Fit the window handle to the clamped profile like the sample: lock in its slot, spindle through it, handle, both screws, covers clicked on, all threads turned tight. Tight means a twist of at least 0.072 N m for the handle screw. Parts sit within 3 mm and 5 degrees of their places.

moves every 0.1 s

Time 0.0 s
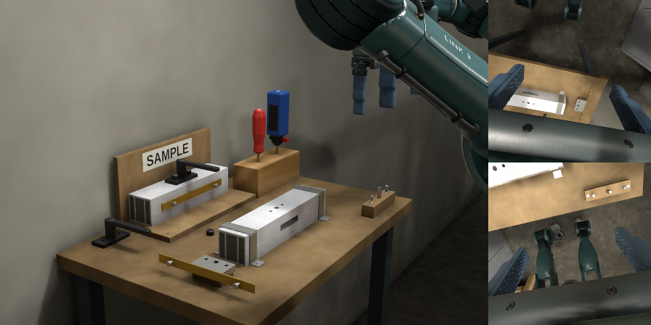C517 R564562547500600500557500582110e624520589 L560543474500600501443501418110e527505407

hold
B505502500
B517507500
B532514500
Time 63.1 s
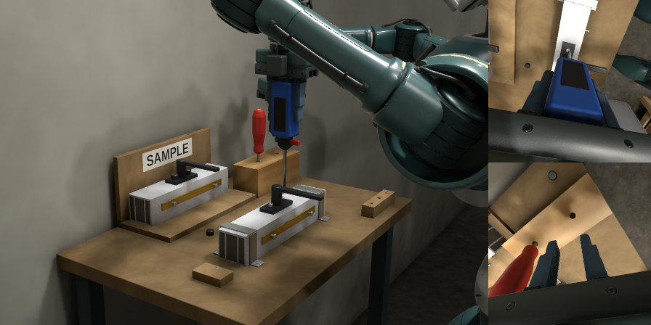C517 R521591618496600502583502556028e598538622 L522566541501600501582500443042e503507467

R465513539504471501500
R470520533504475501500
R480523521502483501500
R490520510501492501500 L500499500
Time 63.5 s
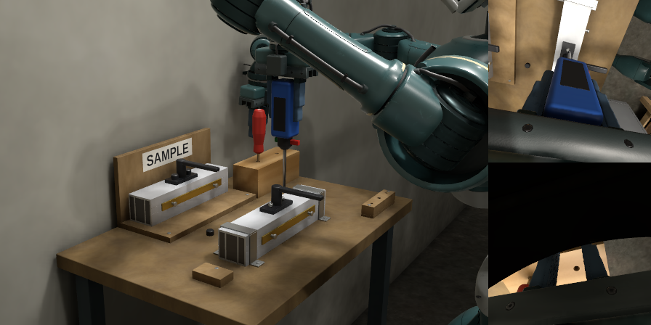C517 R510597631494600504560500580028e586542617 L522566541501600501582500443042e503507467

R497511502
R499504500
R500500500501500500500
hold
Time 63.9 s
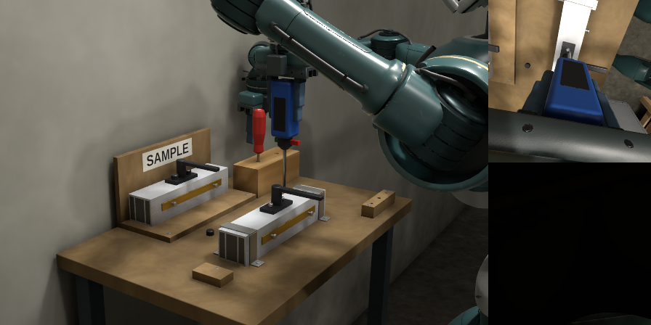C517 R508602632493600504557500582028e586543616 L522566541501600501582500443042e503507467

L500500500
L499503500
L498506500
L498508500
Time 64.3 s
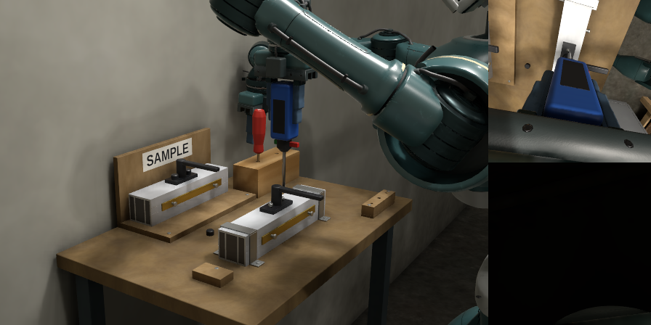C517 R508602632494600505557500582028e586543616 L521567541501600501582500443042e503508467

L499509500
L500509500
L500507500
L500506500
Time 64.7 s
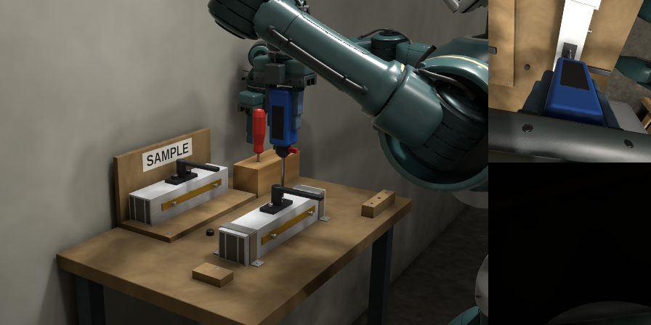C517 R509601632493600505557500582028e586543616 L521570541500600501582500443042e502509467

L500506500500500500500
R499501500
hold
hold
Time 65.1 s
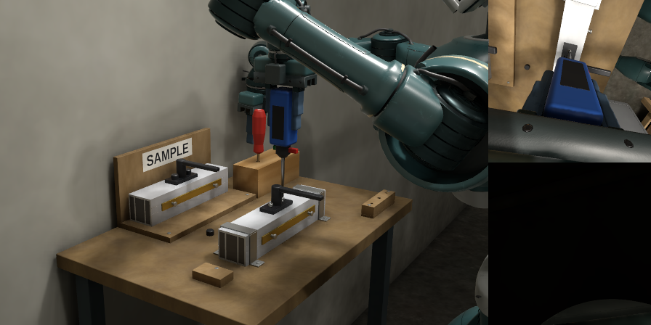C517 R508601632493600505557500582028e585543616 L521570541500600501583501444042e502509467

hold
hold
hold
hold
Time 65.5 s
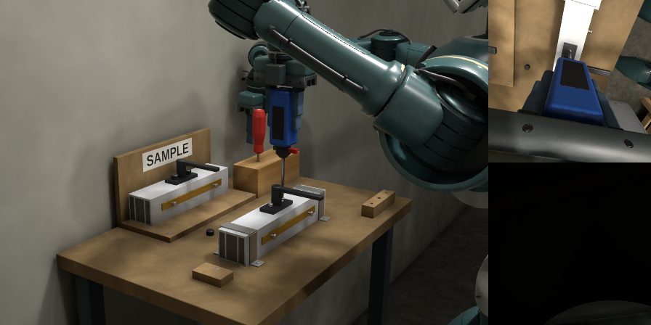C517 R508601632494600505557500582028e585543616 L521570541500600501583500444042e502509467

L500506500
hold
hold
hold
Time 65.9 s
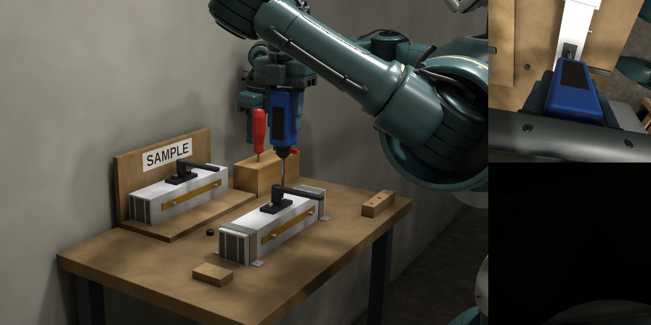C517 R508601632493600505557500582028e585543616 L521570541500600501583501444042e502509467

hold
L500506500
hold
hold
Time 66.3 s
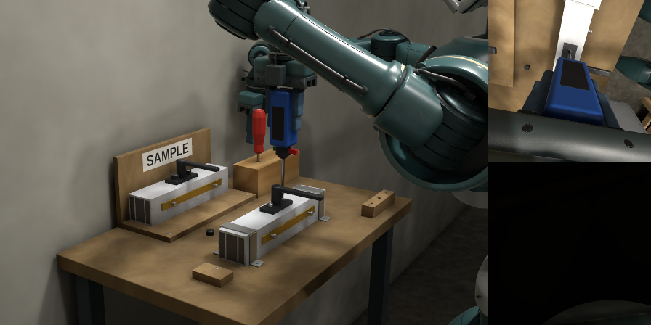C517 R508601632493600505557500582028e585543616 L521570541500600501583501444042e502509467

hold
hold
L500506500
hold
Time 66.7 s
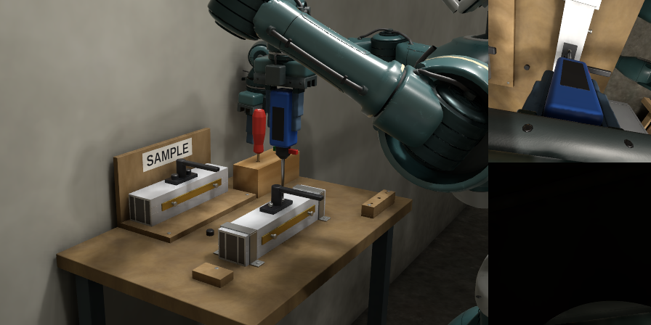C517 R508601632493600505557500582028e585543616 L521570541500600501583501444042e502509467

hold
L500506500
hold
hold
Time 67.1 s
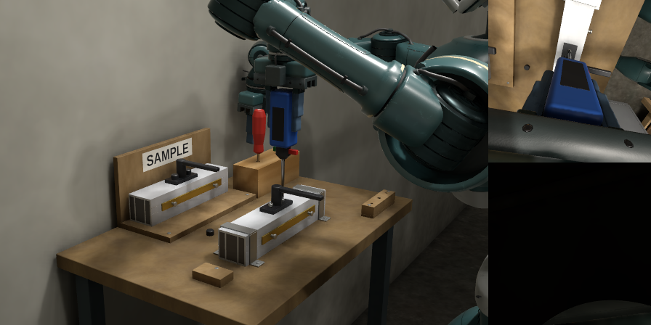C517 R508601632493600505557500582028e585543616 L521570541500600501583501444042e502509467

hold
L500506500
hold
hold
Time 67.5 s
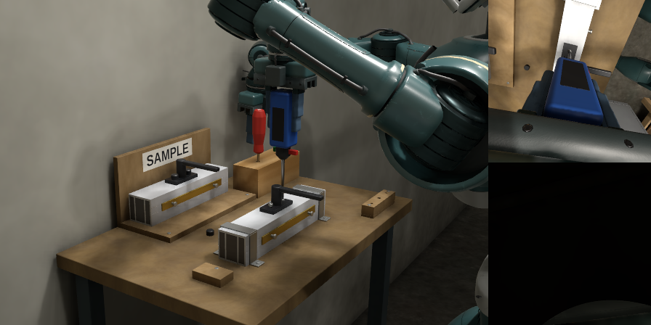C517 R508601632493600505557500582028e585543616 L521570541500600501583501444042e502509467

hold
L500506500
hold
hold
